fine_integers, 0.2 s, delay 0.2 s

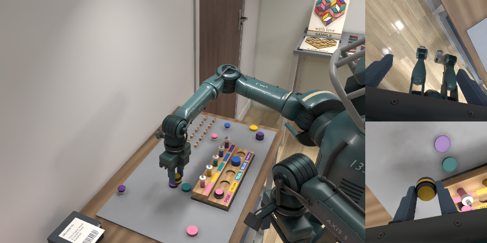R 489 -291 119, 1 0 -100, -79 -62 -1, 34. L 376 153 287, 0 0 -100, 0 -100 0, 110. Base. Camera 678 528 913, -21 -80 -56, -96 27 -3
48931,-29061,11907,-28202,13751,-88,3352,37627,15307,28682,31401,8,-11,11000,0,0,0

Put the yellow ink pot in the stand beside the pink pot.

39648,-29304,14073,-28205,13773,34,0,37636,15307,28660,31404,11,4,11000,-15,-21,-1
